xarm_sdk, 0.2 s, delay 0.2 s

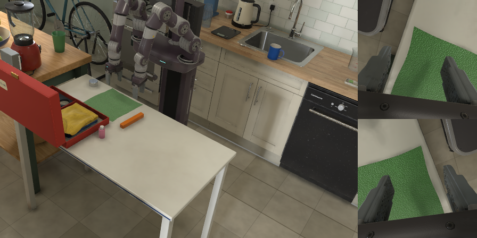R 401 -96 875, -1 0 -100, -98 20 0, 70. L 398 101 873, 1 -1 -100, 98 22 1, 70. Base. Camera 1836 1296 2048, -69 -43 -58, -60 79 12
right.set_servo_cartesian([400.9, -95.6, 874.5, 179.7, -0.2, -101.6])
right.set_gripper_position(632)
left.set_servo_cartesian([398.0, 101.5, 872.8, 179.7, 0.4, 102.4])
left.set_gripper_position(634)
base.move(0.0, 0.0, 0.0)

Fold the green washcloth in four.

right.set_servo_cartesian([402.3, -101.6, 870.9, 179.6, -0.2, -89.6])
left.set_servo_cartesian([397.9, 102.2, 868.8, 179.7, 0.0, 90.8])
base.move(0.2, 0.0, 0.0)
